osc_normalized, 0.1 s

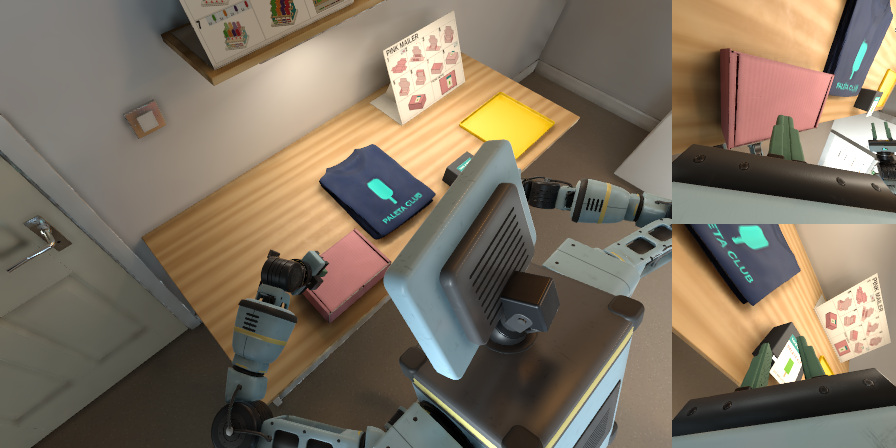R 429 -499 150, 84 -5 -54, 50 -31 81, 36. L 518 94 158, 5 -57 -82, -3 -82 57, 0. Base. Camera 160 355 1090, 41 -35 -84, -66 -75 0

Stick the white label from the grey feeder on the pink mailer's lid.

[-0.084, -0.161, 0.000, -0.110, -0.125, 0.078, 0.35, 0.000, 0.000, 0.000, 0.000, 0.000, 0.000, 0.99, 0.000, 0.000, 0.000]
